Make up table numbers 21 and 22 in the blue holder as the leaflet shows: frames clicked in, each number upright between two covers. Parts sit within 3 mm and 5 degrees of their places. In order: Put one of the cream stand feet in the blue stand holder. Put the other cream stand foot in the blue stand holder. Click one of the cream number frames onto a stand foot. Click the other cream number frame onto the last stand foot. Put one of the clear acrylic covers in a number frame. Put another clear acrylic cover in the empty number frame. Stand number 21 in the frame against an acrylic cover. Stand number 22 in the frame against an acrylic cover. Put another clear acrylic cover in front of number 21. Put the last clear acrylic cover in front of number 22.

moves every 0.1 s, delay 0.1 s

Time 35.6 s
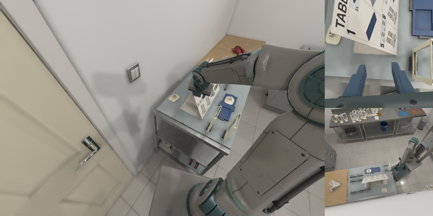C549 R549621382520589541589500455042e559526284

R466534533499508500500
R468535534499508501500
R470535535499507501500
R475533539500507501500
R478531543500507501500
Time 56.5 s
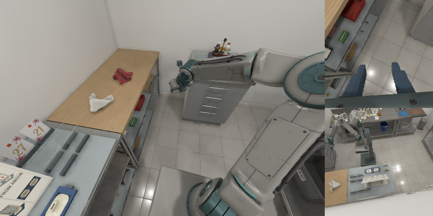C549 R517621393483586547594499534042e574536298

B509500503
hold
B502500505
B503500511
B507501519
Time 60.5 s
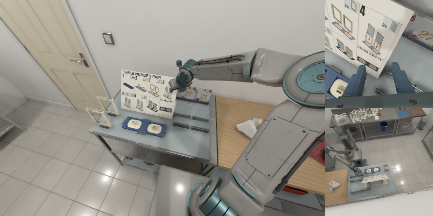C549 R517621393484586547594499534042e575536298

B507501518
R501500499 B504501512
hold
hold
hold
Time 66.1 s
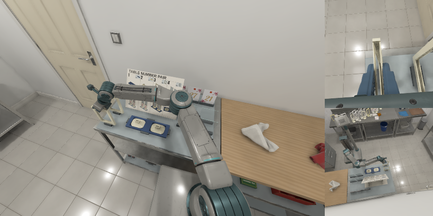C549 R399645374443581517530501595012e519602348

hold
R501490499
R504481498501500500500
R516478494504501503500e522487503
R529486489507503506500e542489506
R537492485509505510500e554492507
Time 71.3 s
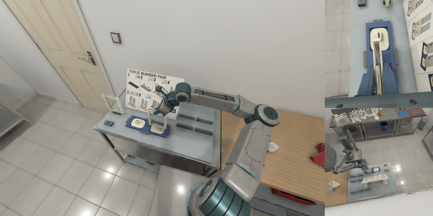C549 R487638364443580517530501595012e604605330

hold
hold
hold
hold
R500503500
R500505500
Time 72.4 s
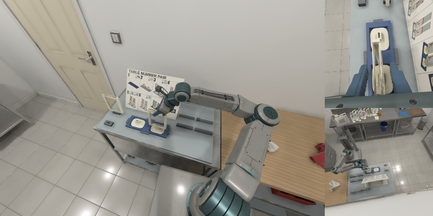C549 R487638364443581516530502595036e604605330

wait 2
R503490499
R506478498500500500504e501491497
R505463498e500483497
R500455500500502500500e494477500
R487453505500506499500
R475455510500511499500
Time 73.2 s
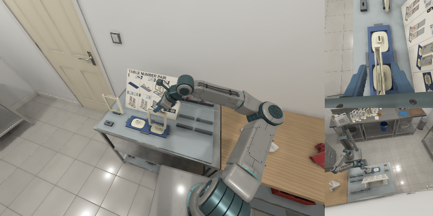C549 R488625364443581517531502595040e603599329

R466458513501514500500
R464460514501515500500e461456508
R466462513501515500500e461461506
R469466512501514500500e463466504
R476474509501511500500e471474501
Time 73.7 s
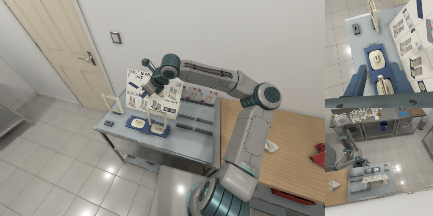C549 R475606369449581528549501587040e586578333

R484482506501507500500e479483500
R493491504501504500500
hold
hold
R500500500
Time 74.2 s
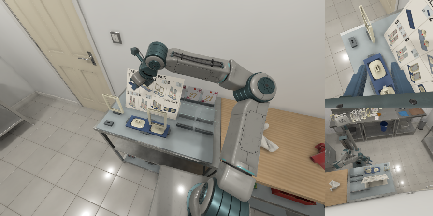C549 R466596372453581536561500579040e577569333

hold
hold
R498501502500501501500
R493504506500502502500
R487508512500503503500
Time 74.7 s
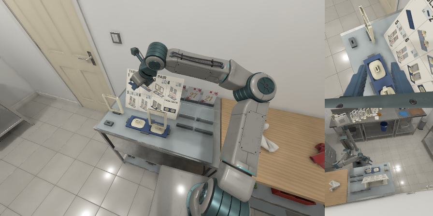C549 R466596373453581536561500579040e577570333

R481511517500504504500e487498505
R476514521501506505500e483496505
R472516524502507507500e479496505
R468520527503507508500e476499507
R465522531504507508500e472498507
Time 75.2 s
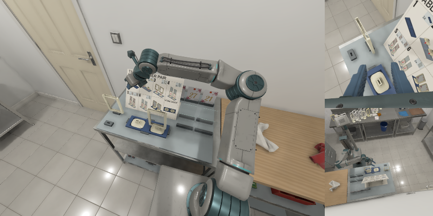C549 R457601380451578540566504575040e569569336

R463523532504507509500e468497506
R462524532505506510500e466496505
R462524532506504510500e465497504
R462522530507502510500e463496502
R462521527508500510500e461496500
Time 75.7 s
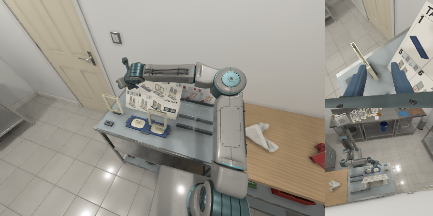C549 R437614397444565551573510567040e554568339

R463519522508497510500e460495498
R465517518507494508500e460495496
R467514513506491507500e460495494
R469512507506488505500e461495492
R472510501504486502500e462494489
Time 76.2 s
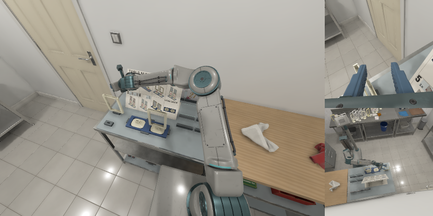C549 R421623407434552554569512572040e534566338

R477508496503485499500e464494488
R482505494501485497500e467494487
R488507490500486494500e469494486
R493505489498487491500e470494484
R497503488498488490500e472493483
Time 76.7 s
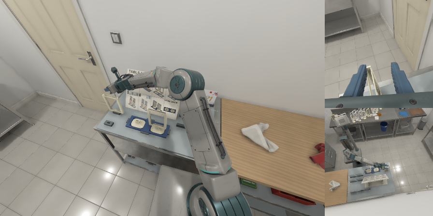C549 R408629405422550537547508588040e516563332

R502501489497489488500e475493484
R506499490497491487500e478493484
R509497492497494486500
R511496493498496486500
R512494494498497487500
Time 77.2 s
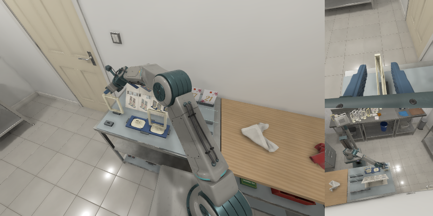C549 R409629400429567521532504595040e504560324

R512494495499498489500
R511494497499499491500
R509495497499500493500
R506495498499500495500
R503497499500500497500
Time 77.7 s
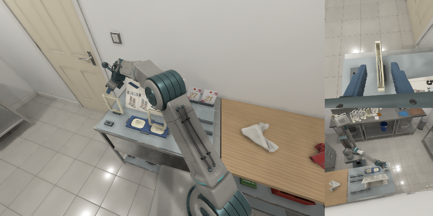C549 R415626398442579517529501596040e500558319

hold
hold
hold
R498509501e492505499
R494519501e486510499
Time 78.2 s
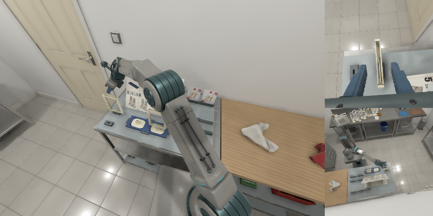C549 R415626398444581517529500596040e499557318

R490529502e481517500
R488532503e483519503
R488530503
R488525504
R489521503
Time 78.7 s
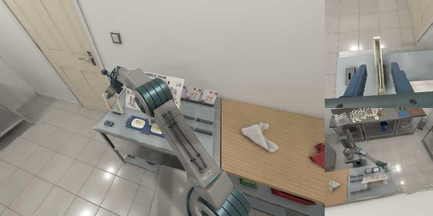C549 R410640399444581517529500596040e492565319

R491516503
R495509501
hold
hold
R500499500500500500460
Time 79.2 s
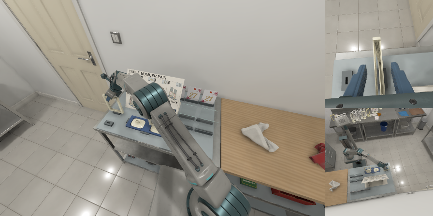C549 R407645400444581517529500596040e489571321

hold
hold
hold
hold
hold
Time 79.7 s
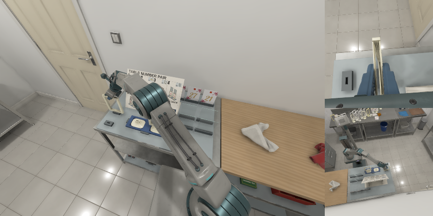C549 R407645400444581517529500596012e489571321

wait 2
R501490500
R502481499
R509477495
R519481489
R532482483
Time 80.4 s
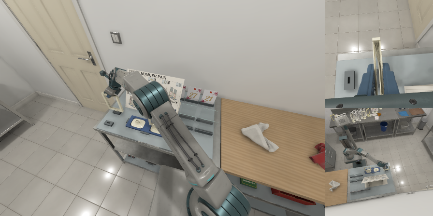C549 R408640399444581517529500596012e490567319

R542482478
R548483475
R549486474499501499500
R549490471
R549494470
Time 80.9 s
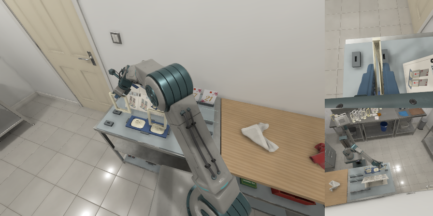C549 R428632389444581518530500595012e504547310

R547497472
R541500475
R531503482
R520505488
R510504494
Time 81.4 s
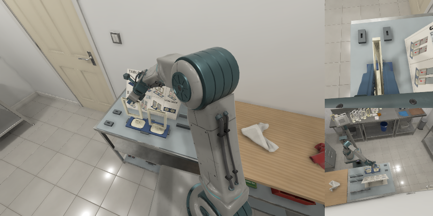C549 R449630376444581518530500595012e518535300

hold
hold
hold
R499505500
R499510500500499500500
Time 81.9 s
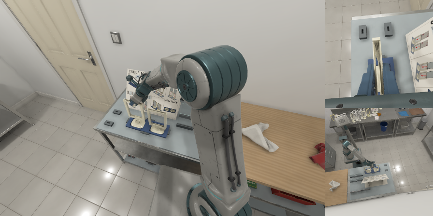C549 R452631375444581517530500595012e519534299

R499513500
R500512500
R500510499
R500508499
R500505500
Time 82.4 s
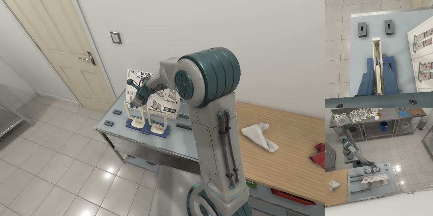C549 R451637374444581517529500596012e518536302

hold
hold
hold
R500503500
R500507500
R500510500
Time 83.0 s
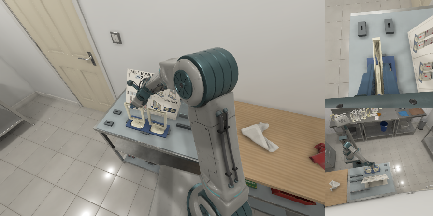C549 R451639374444581517529500596012e518536303

R500510499
R500513500
R500515500
hold
hold
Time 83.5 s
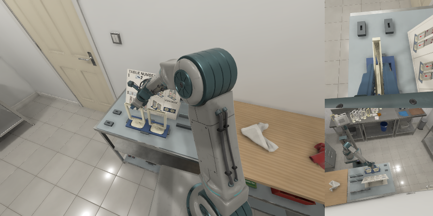C549 R451639375444581517529500596012e518537305

R499509500
R499504500
R499499500
R500494499
R500493499
hold
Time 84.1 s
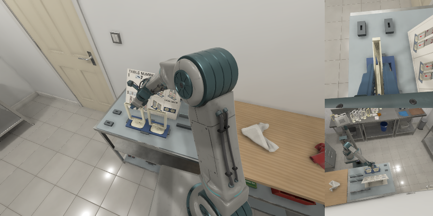C549 R451639374444581517529500596012e518536303

hold
hold
hold
hold
R500503500
R500505500
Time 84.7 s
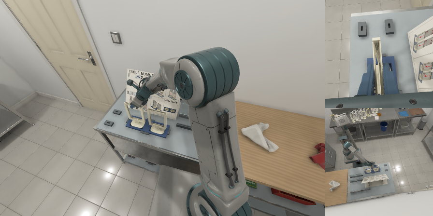C549 R451637374444581517529500596012e518536303

R500505500
R500503500500500500524
hold
hold
hold
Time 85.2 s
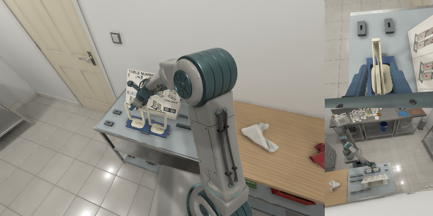C549 R451639374444581517529500596036e518537304

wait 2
R504489499500500500540
R506477498500500500540
R506461498500500500540
R504452498500500500540
R502445500500500500533
R501444499
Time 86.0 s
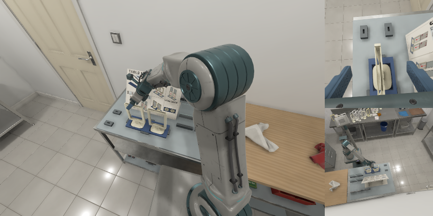C549 R453626374444581517529500596107e521532296

R501446500
R500451500
R500462500
R500473500
R500487500
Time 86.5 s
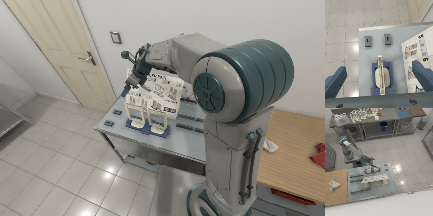C549 R453601374444581517529500596110e524528288

hold
hold
hold
R500501501
R501502502500501501500
R502504504500503502500
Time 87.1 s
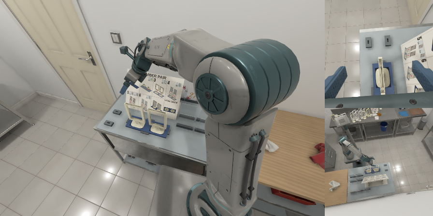C549 R453598374444581517529500596110e524528287

R503507506500505503500e506500504
R505509508499507504500e509500505
R507511510499509505500e509501506
R508513511499511506500e509501505
R510515512500512506500e511500506
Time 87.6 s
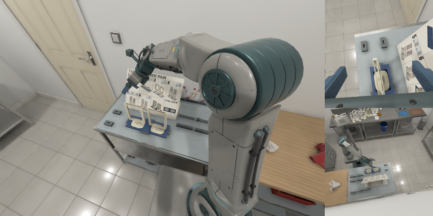C549 R456602378441578523540503592110e527528289

R514517514499514506500e512500506
R518518515499516506500e514500506
R521519514499518506500e515501506
R525520513499519506500e517500505
R529521511499520506500e518500504
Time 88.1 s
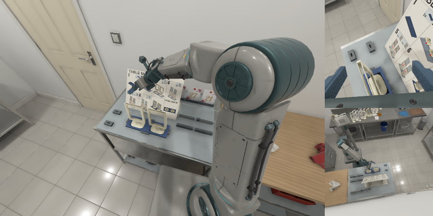C549 R462609384441572536560509580110e533528292

R533521509499521505500e519500503
R537521506498522503500e520500502
R541521503498523502500
R544522500498523501500
R546521496498523500500
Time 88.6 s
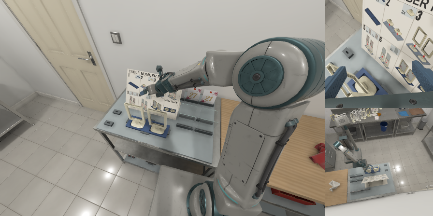C549 R479620388452569554584517552110e543528294

R547520492498523499500
R548519488498522498500e522500496
R548518484498521497500e522500495
R548516481498520496500e520500493
R545515479498519495500e516500492
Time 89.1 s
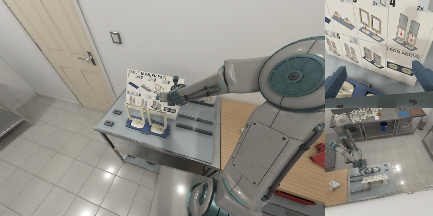C549 R505630383480572566598516512110e554528292

R543513478497517494500e514500492
R540511477497516494500e513499492
R537508477498514495500e512499492
R533507478498513495500e511500493
R529505480498511495500e509500493
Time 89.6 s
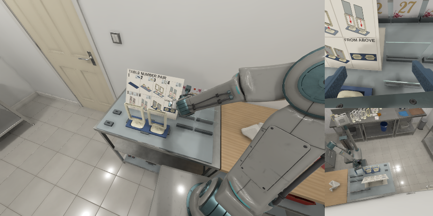C549 R524635373503575566599508486110e561527287

R524504483498509495500e507500494
R519503486499507496500e506500495
R513502489499505497500e504500497
R508501493e503500498
R504500497500502499500
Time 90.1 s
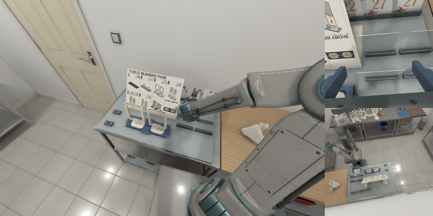C549 R536637365518576563596500472110e565527284

R502501499500501500500
hold
hold
hold
R500506504
R500512507
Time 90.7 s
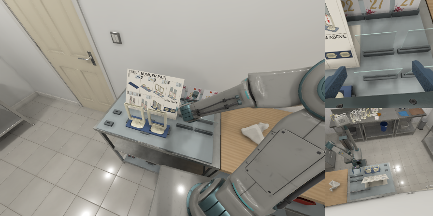C549 R536637364519576562596500471110e565527284

R500517508
R500517506501499500500
R500515503
R500512501
R500507500
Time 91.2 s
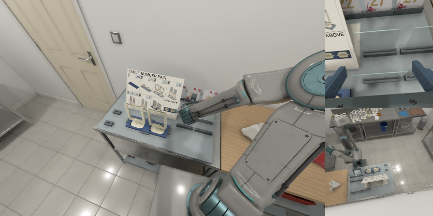C549 R536645367519575563596500471110e572534296

hold
hold
R500500500500500500497
hold
R500500500500500500497
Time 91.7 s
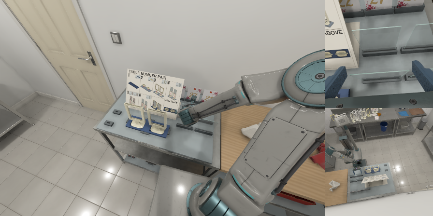C549 R536647367519575563596500471110e572535298

hold
R500499499500500500497
hold
R500500500500500500497
hold
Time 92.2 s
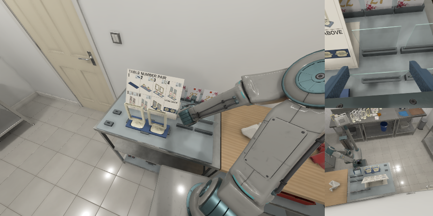C549 R536646367519575563596500471101e572535298

hold
hold
R500488500
R499478500
R495473501500500500500e483483472
